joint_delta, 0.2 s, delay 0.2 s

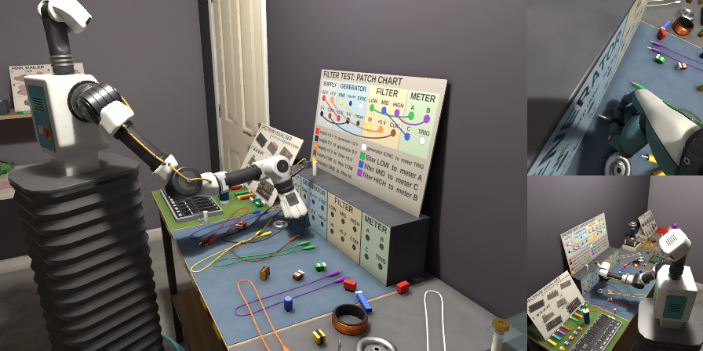R joints 24 30 67 9 -82 111, 493 -540 37, 42 21 -88, -36 -86 -37, 1, tips 18 35 106, 20 56 108, 6 45 62, -10 43 56, -22 42 50. Torso joints 446. Base. Camera -494 -1337 637, 68 67 -32, 69 -72 -3

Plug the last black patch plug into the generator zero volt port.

R525495462491515488499t502509496i501492496m500500501r499500499l500500500 B500500500
